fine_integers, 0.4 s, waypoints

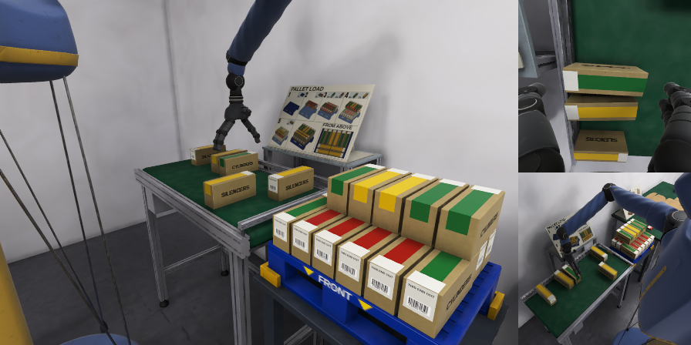R 726 -298 127, 0 0 -100, -90 44 0, 152, tips 0 -108 166, 15 106 168, -15 106 168. Base. Camera -343 -879 372, 87 39 -30, 41 -91 -2
72599,-29848,12667,-16561,26646,-26,15230,0,-10769,16614,1517,10617,16774,-1517,10618,16783,0,0,0

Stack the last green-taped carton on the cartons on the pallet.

72600,-29897,8961,-16563,26650,-27,15230,0,-10759,16620,1517,10671,16735,-1517,10631,16772,-3,-2,0
